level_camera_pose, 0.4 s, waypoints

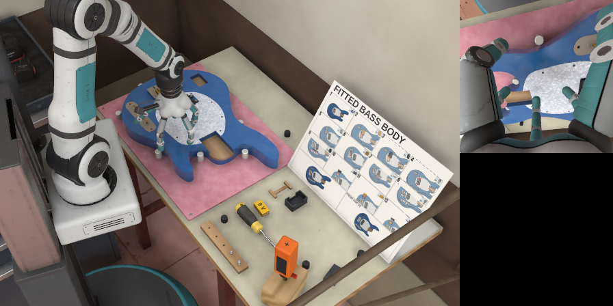R -184 1255 1233, 0 100 1, 49 -1 87, 108, tips 0 -79 147, 111 -36 130, 36 50 147, -27 36 147, -59 -19 147. Base. Camera 1354, -1 74 67, 100 2 0
R454814558500600501549499587108t500500500i500500500m500500500r500500500l500500500 B500500500

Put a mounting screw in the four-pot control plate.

R477813531500600500563500578108
